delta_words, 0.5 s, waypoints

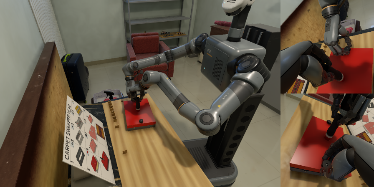R -51 670 932, 20 98 -2, -9 0 -100, 17, tips 17 27 123, 25 60 124, 6 61 124, -14 43 56. L -31 593 822, 0 100 2, 81 1 -58, 16, tips 17 -30 123, 25 -64 125, 6 -63 124, -14 -43 56. Base. Camera 748, -2 56 83, 100 3 0

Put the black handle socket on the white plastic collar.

R right 0 tipaway 0 close 15t501510498i500496499m500494497r500500500 L left 1 near 2 cw 63 close 15t502485496i499508498m500506498r500500500 B500500500
